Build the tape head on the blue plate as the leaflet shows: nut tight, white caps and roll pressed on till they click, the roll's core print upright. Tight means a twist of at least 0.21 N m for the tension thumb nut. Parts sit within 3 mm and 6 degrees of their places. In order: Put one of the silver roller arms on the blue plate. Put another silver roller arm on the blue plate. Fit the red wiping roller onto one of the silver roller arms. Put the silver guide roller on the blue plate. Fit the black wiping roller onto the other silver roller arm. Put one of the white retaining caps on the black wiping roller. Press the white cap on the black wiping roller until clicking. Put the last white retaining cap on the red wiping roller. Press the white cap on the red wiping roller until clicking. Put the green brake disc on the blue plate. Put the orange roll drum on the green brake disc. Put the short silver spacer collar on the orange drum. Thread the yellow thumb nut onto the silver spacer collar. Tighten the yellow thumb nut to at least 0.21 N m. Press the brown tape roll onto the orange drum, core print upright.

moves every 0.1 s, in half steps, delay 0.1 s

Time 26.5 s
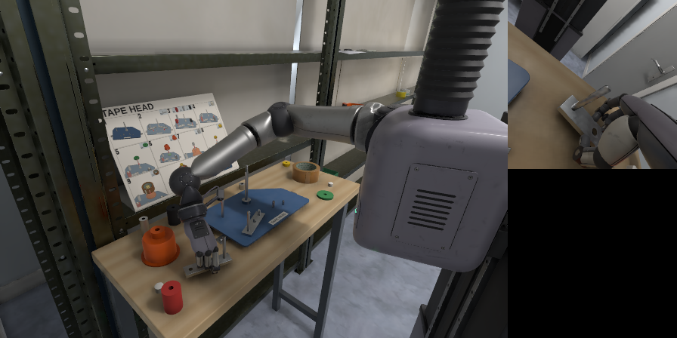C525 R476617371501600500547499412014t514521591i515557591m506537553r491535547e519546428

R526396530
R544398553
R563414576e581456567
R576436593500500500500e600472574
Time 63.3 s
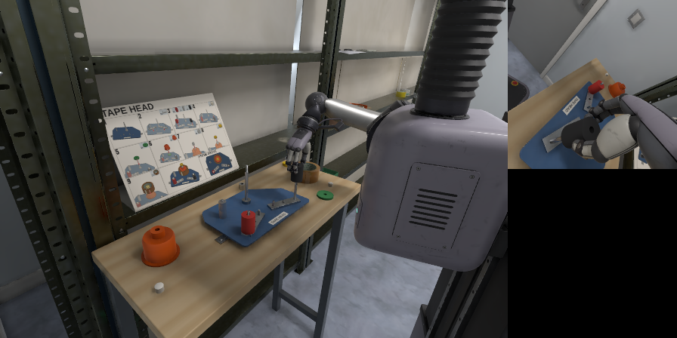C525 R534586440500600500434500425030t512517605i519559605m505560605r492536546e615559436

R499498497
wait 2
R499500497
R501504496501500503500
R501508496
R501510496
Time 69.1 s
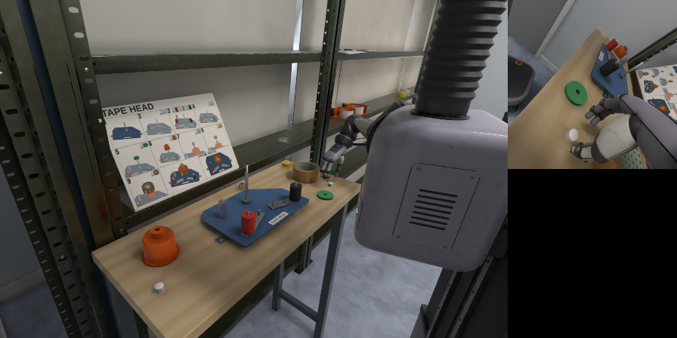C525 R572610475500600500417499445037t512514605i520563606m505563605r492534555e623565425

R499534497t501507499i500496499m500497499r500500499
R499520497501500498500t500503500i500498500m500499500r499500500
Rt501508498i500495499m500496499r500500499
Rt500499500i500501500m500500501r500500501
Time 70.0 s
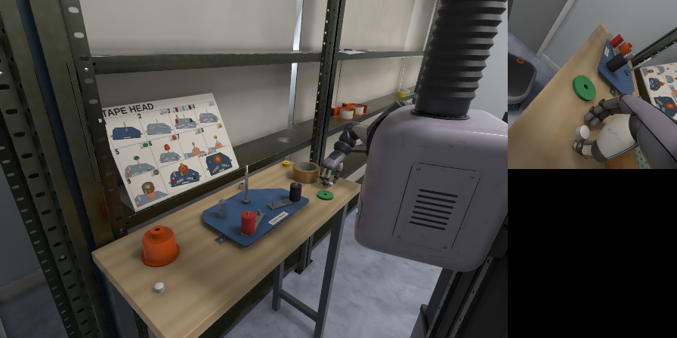C525 R572615475500600500416500445029t513519604i520560605m505561606r492534556e623566425

Rt500504500i500496500m500494500
Rt500504500i500496500m500496500
Ri500496500m500496500
Rt500503500i500496500m500495500
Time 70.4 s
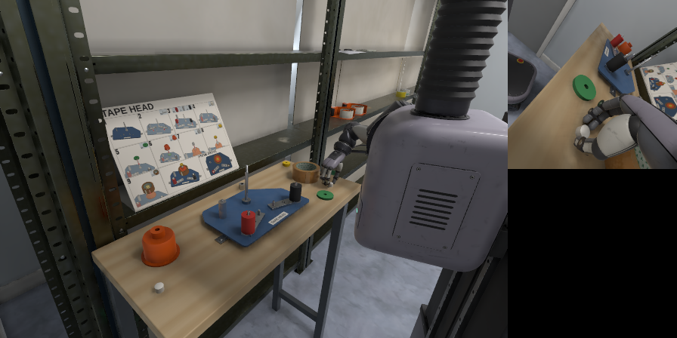C525 R572616475500600500416500445019t513523604i520556605m505554605r492534556e623566425

Rt500503500i500496500m500495500
Rt500502500i500496500m500497500
Rt500499500i500495500m500501500
Rt500502500i500499500m500498500
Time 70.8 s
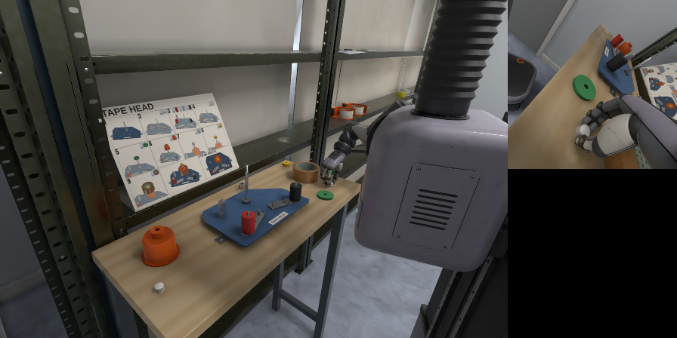C525 R572615475500600500416500445013t513525605i520551605m505550606r492534556e623566425

Rt500507498i499499499m500496498r500500499
Rt500508498r500500497
Rt500508498i500498499
Ri500497499
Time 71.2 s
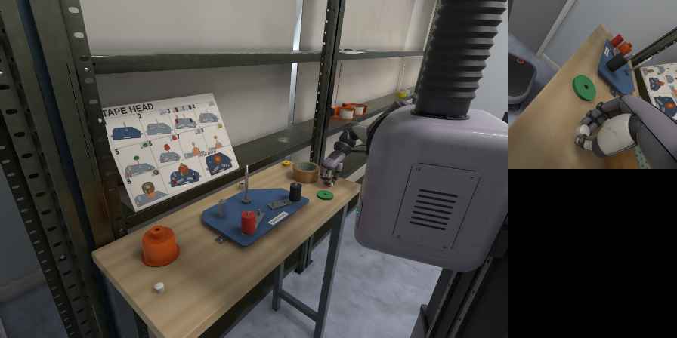C525 R572615475500600500416500445012t513525604i520551605m505550605r492534555e623566425

Rm500496499r500500498
Rr500500498
Rr500500498
Rr500501498
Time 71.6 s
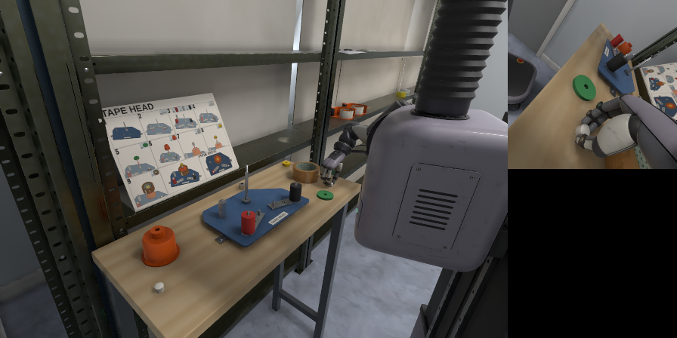C525 R572616475500600500416500445012t513526604i520551605m505550606r492534552e623566425

R497496497i499496499
R494482494t500507498r500501498
R487464487e503500497
R466450470t500508498m500495498r500501499e507500492
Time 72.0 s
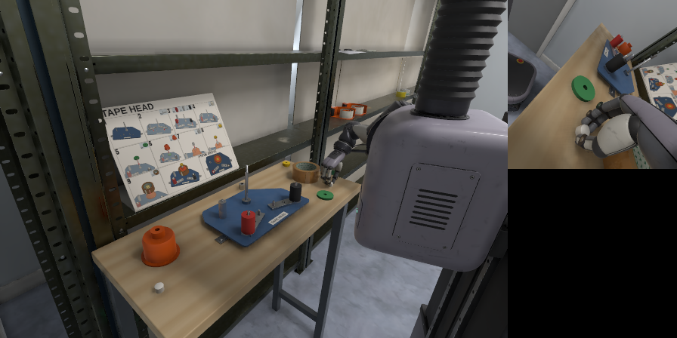C525 R572614475500600500416500445012t513526604i520550605m505550606r492535549e623566425

R443444449e508502488
R421442427e508502488
R409442414e504502493
R400442407
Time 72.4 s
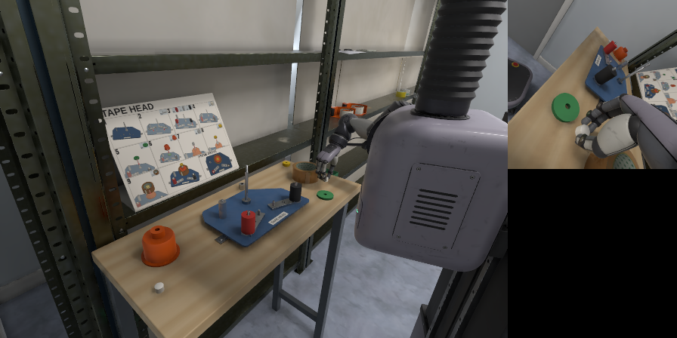C525 R563606467501600500416501445012t513526604i520550605m505549606r492536549e624566423

R398442407t501509498r500500499
R397442406499500502500
R400444407e480492527
R409452414
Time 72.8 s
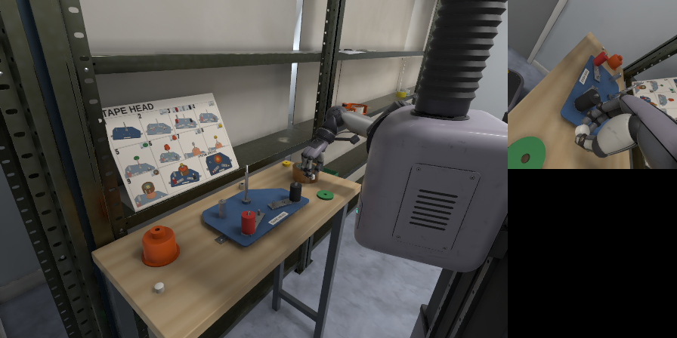C525 R547597452501600501416501445012t513526605i520550605m505549606r492536548e624565424

R421462427
R444482447
R465500467
R483506482
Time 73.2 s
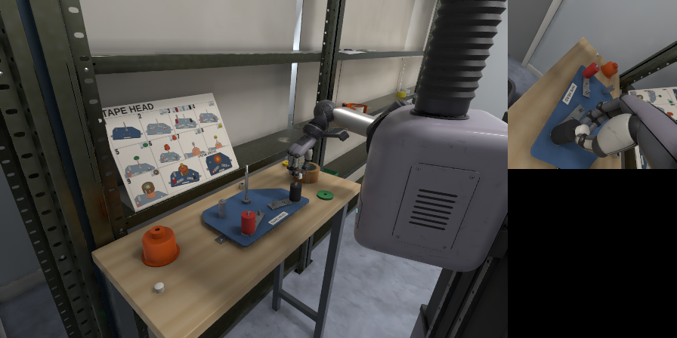C525 R536591441501600500417501445012t513526605i520550605m505549606r492536548e620563429

R492506491
hold
hold
hold
R498502499499498502500
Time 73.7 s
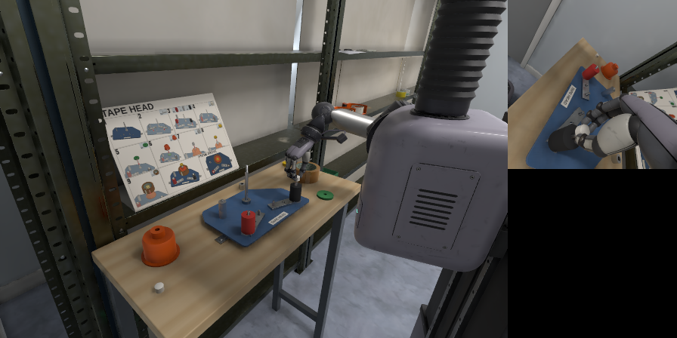C525 R534592440500600500416500445012t513526605i520550605m505549606r492536548e620563430

R499504502501498503500
R499508504501500504500
R499510502
R498512499
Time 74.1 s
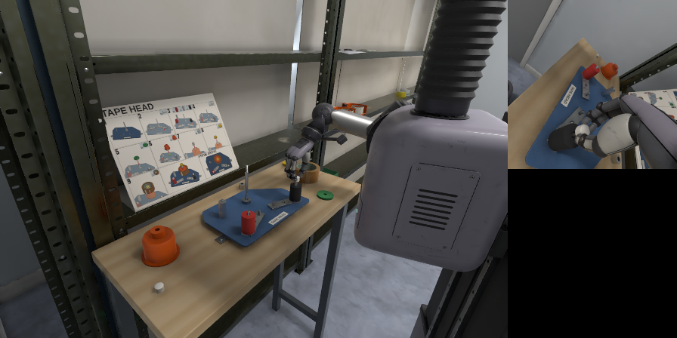C525 R534593441498600500417499445012t513526605i520550605m505549606r492536548e620563430

R498512499502500501500
R498512499
R498510499
R499510497
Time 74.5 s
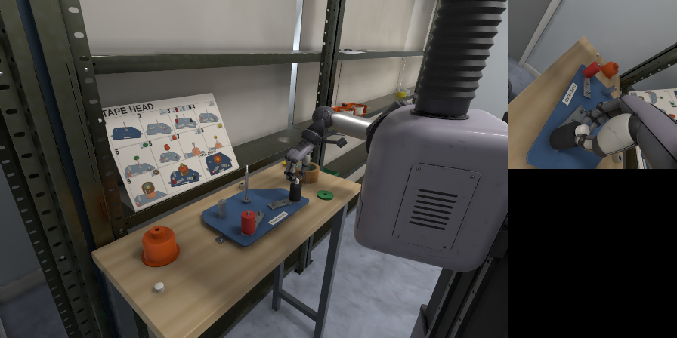C525 R534595441498600501417499445012t513526605i520550605m505549606r492536548e620563429

R499512497
R499510497
hold
R498498499
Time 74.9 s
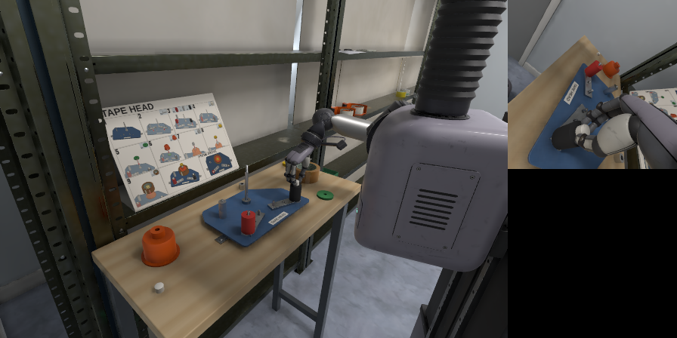C525 R534597441498600501417499445011t514526605i520550605m505549606r492536548e621563429

R498498499
hold
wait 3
Rt499507498i500497499m500496498
R498496499t500503500i500499500m500498500
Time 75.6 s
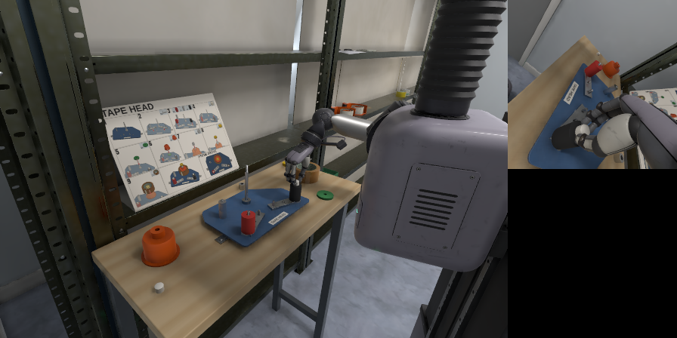C525 R534596441498600501417499445012t514526605i520550605m505549606r492536548e621563429

R499488497499500497500t500499500i500501500m500501500
R499482497t500498500i500502500m500502500
R497480497499500496500t500497500i500503500m500503500
R497484497499500496500t500496500i500504500m500504500
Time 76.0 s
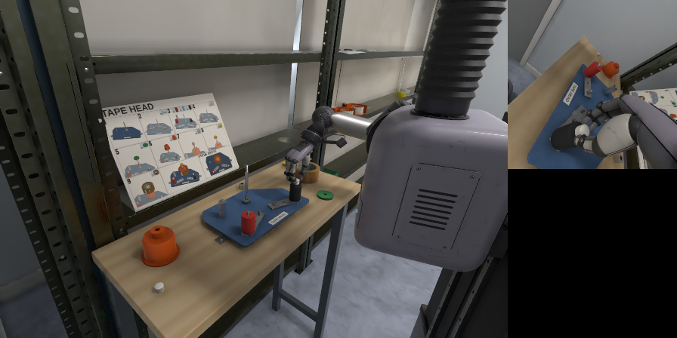C525 R534595441499600501417499445015t513524605i520552605m505551606r492536548e620563429

Rt500497500m500505500r500500501
Rt500499500r500499504
Ri500501500m500502499r500498505
Rt500501500r500499505
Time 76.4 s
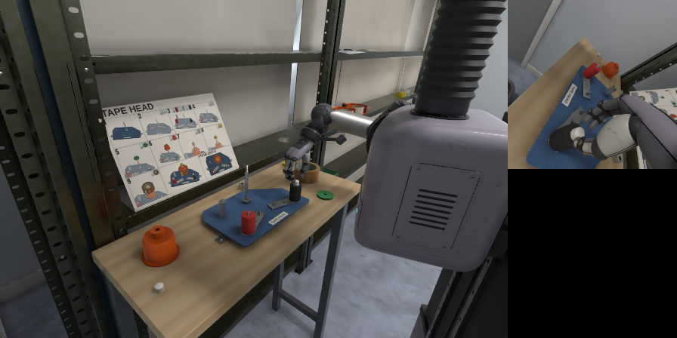C525 R534593440500600500417500445022t513521605i520555605m506556606r492535550e620562430

Ri500501500r500499504
hold
Rt499507499i500495500m500495500
Rr500500501
